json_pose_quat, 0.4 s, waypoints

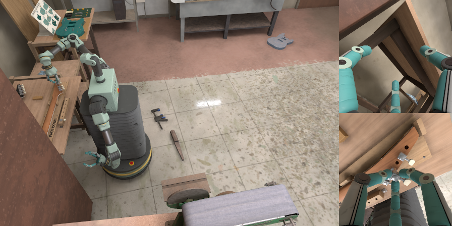R 478 -262 959, 0 0 -100, -90 -44 0, 17, tips 0 -17 146, 15 8 146, -14 8 146. L 225 320 629, 82 -1 57, -57 -6 82, 104, tips 0 60 146, 52 -30 147, -52 -30 147. Base. Camera -398 1419 2339, -4 -66 -75, -100 9 -3
{"right": {"position": [0.478, -0.262, 0.959], "rotation": [0.001, -0.847, 0.531, 0.002], "gripper": 0.017, "thumb": [0.000, -0.017, 0.146], "index": [0.015, 0.008, 0.146], "middle": [-0.014, 0.008, 0.146]}, "left": {"position": [0.225, 0.320, 0.629], "rotation": [0.608, 0.344, 0.314, 0.643], "gripper": 0.104, "thumb": [0.000, 0.060, 0.146], "index": [0.052, -0.030, 0.147], "middle": [-0.052, -0.030, 0.147]}, "base": [0.000, 0.000, 0.000]}

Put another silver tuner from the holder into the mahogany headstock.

{"right": {"position": [0.480, -0.270, 0.949], "rotation": [-0.001, -0.850, 0.526, -0.001], "gripper": 0.002, "thumb": [0.000, -0.005, 0.141], "index": [-0.002, 0.000, 0.137], "middle": [0.002, -0.001, 0.137]}, "left": {"rotation": [0.608, 0.344, 0.316, 0.642]}}
